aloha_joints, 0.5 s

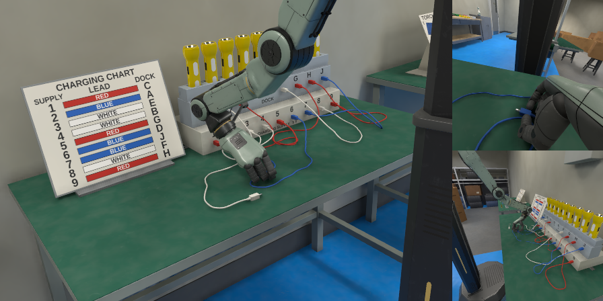R joints 5 24 40 -8 -107 -152, 406 -97 0, -17 -39 -91, -92 40 0, 4, tips 23 39 129, 24 71 131, 8 52 86, -13 48 78. Torso joints 828. Base. Camera -315 828 599, 63 -67 -40, -75 -66 -7
[0.081, 0.411, 0.700, -0.134, -1.859, -2.654, 0.03, 0.023, 0.039, 0.129, 0.024, 0.071, 0.131, 0.008, 0.052, 0.086, -0.013, 0.048, 0.078, 0.828, 0.000, 0.000, 0.000]

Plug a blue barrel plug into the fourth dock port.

[0.079, 0.394, 0.726, -0.133, -1.869, -2.654, 0.10, 0.021, 0.035, 0.129, 0.023, 0.078, 0.131, 0.008, 0.052, 0.090, -0.013, 0.049, 0.079, 0.828, 0.000, 0.000, 0.000]
